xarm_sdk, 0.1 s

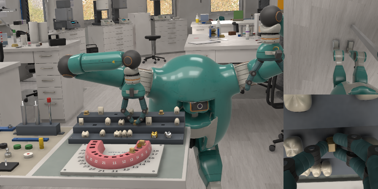R 349 -268 66, 0 0 -100, 17 99 0, 5, tips 0 -11 145, 12 11 147, -12 11 147. L 499 199 208, 0 0 -100, 0 -100 0, 126, tips 0 75 145, 12 -74 147, -12 -74 147. Base. Camera 1867 -270 510, -97 2 -22, 3 100 -4
right.set_servo_cartesian([348.9, -268.2, 66.1, 179.8, -0.3, 170.3])
right.set_gripper_position(35)
right.move_thumb(0.0, -11.1, 145.4)
right.move_index(11.5, 11.4, 146.5)
right.move_middle(-11.5, 11.0, 146.8)
left.set_servo_cartesian([499.2, 199.2, 208.2, 179.9, 0.0, 0.0])
left.set_gripper_position(850)
left.move_thumb(0.0, 75.1, 145.4)
left.move_index(11.5, -74.0, 146.6)
left.move_middle(-11.5, -74.0, 146.6)
base.move(0.0, 0.0, 0.0)

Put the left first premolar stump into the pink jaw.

right.set_servo_cartesian([350.2, -268.7, 87.1, 179.8, -0.2, 170.3])
right.set_gripper_position(2)
right.move_thumb(0.0, -6.1, 143.0)
right.move_index(11.5, 8.0, 145.4)
right.move_middle(-11.5, 6.0, 144.8)
left.set_servo_cartesian([499.2, 199.3, 208.3, 179.9, 0.0, 0.0])
base.move(0.0, 0.1, 0.0)
